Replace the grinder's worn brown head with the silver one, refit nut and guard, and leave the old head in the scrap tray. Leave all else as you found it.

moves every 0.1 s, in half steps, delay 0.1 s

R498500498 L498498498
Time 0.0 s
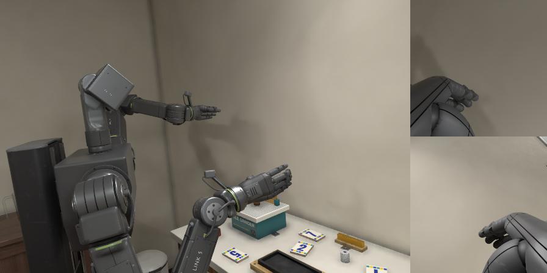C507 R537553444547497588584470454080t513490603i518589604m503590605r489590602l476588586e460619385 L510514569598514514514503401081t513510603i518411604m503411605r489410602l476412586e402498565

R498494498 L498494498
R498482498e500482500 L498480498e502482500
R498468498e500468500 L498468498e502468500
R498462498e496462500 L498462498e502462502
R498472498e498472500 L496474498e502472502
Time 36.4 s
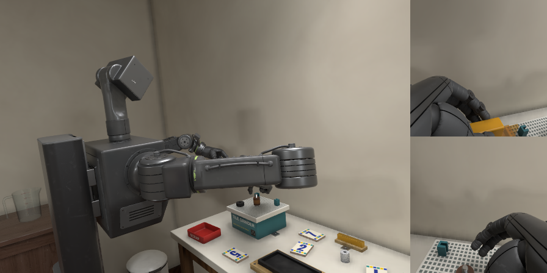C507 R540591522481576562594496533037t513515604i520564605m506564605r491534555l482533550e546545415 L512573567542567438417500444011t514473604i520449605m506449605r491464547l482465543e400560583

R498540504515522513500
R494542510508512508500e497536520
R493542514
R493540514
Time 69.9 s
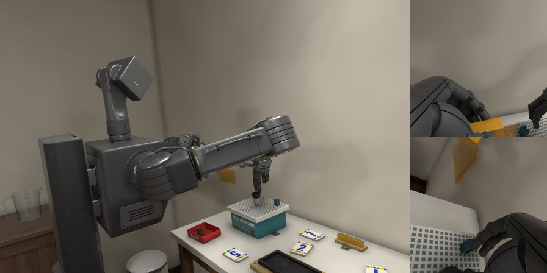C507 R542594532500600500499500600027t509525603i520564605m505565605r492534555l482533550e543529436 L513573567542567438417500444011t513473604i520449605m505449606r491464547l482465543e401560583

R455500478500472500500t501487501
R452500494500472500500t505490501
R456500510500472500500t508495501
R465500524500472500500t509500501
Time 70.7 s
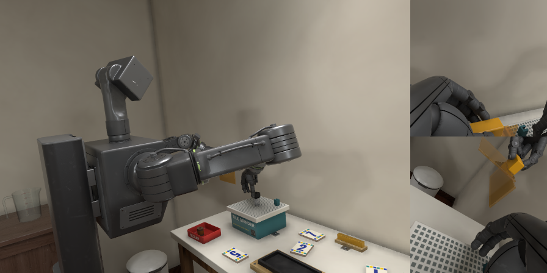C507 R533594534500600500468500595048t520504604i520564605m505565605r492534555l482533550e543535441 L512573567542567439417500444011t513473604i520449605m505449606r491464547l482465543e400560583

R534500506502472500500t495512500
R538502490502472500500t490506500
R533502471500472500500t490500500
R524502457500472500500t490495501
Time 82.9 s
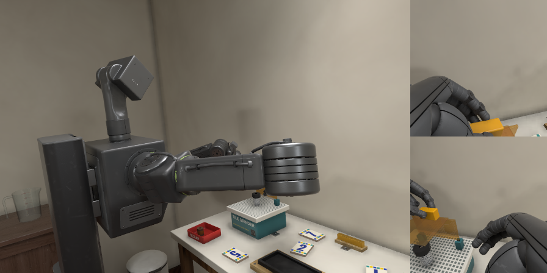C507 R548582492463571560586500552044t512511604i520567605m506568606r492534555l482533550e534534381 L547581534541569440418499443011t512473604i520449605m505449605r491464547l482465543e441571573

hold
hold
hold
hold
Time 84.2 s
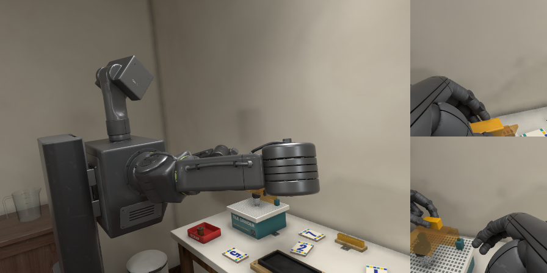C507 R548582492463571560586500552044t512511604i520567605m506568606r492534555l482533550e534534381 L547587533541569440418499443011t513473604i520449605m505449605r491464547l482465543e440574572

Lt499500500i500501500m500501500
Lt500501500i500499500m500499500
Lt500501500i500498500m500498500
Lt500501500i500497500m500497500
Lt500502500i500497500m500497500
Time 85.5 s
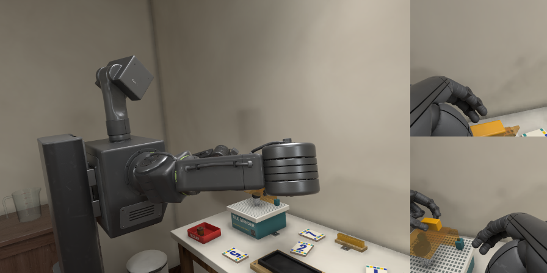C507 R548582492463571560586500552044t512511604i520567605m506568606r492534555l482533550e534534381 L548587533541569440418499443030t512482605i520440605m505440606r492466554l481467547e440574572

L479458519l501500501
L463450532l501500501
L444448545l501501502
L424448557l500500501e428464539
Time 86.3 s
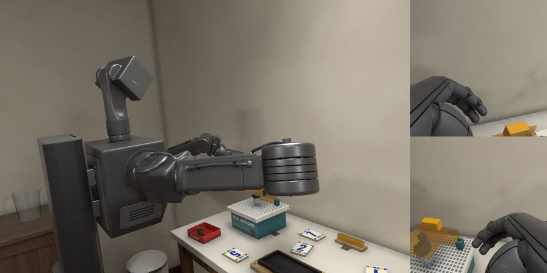C507 R547582492463571560586500552044t512511604i520567605m506568606r492534555l482533550e534534381 L532574546542569440418499442030t512482605i520440605m505440606r492466556l482467550e426566580

L479490513
hold
hold
hold
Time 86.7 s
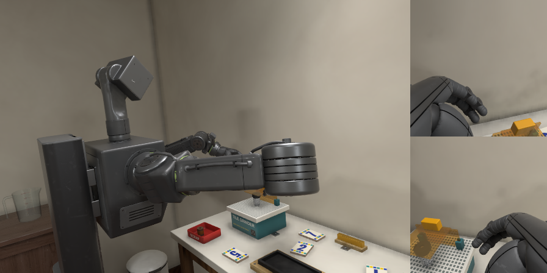C507 R548582492463571560586500552044t512511604i520567605m506568606r492534555l482533550e534534381 L528572549541569440418499443030t512482605i520440605m505440606r492466556l482467550e420564582

hold
hold
hold
hold
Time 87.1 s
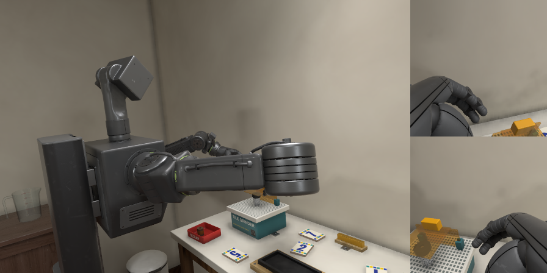C507 R548582492464571560586500552044t512511604i520567605m506568606r492534555l482533550e534534381 L528572549541569440418499443030t512482605i520440605m505440606r492466556l482467550e420564582

hold
hold
hold
hold
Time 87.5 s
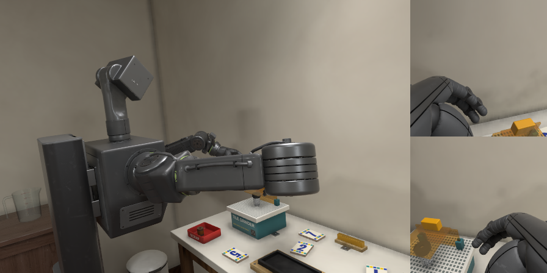C507 R548582492463571560586500552044t512511604i520567605m506568606r492534555l482533550e534534381 L528572549541569440418499443030t512482605i520440605m505440606r492466556l482467550e420564582

done
